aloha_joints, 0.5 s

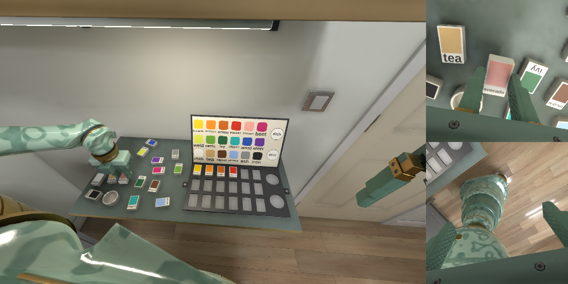R joints 108 50 -72 132 -111 131 -140, 294 -186 346, 0 0 -100, 0 -100 0, 110. L joints 95 97 -122 119 -127 75 -151, 272 469 50, 0 0 -100, 41 -91 0, 29. Torso joints 428. Base. Head 24 46. Camera 112 33 566, 63 28 -72, 41 -91 0
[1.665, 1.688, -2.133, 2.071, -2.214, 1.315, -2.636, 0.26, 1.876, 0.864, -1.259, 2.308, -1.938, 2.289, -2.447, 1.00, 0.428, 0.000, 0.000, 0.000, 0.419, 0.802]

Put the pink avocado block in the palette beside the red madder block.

[1.640, 1.393, -2.047, 2.151, -2.240, 1.404, -2.321, 0.01, 1.876, 0.865, -1.259, 2.309, -1.938, 2.289, -2.448, 1.00, 0.428, 0.000, 0.000, 0.000, 0.417, 0.802]
